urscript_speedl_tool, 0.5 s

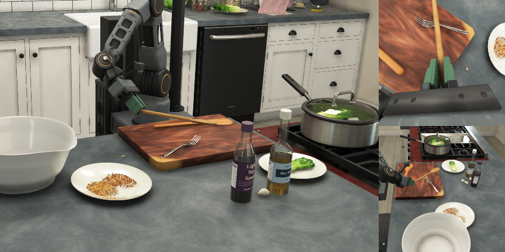R -134 587 1822, 66 63 -41, -33 -25 -91, 11. Camera 1638, 2 33 94, 100 -5 0

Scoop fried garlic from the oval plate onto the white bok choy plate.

speedl(in_tool([0.047, 0.003, 0.068, -0.58, -0.14, 0.37]), a=5)
rq_move(255)
